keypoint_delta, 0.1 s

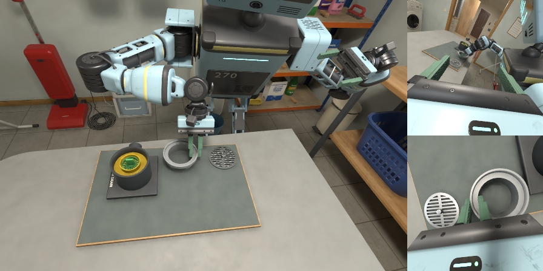R 16 542 421, 4 89 -46, -100 0 -8, 16. L 436 311 604, -95 7 -32, -32 -26 91, 110. Base. Camera 590, 6 73 68, 100 -8 0

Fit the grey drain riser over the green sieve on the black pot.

R500476500484501499516501501 L500500500 B500500500
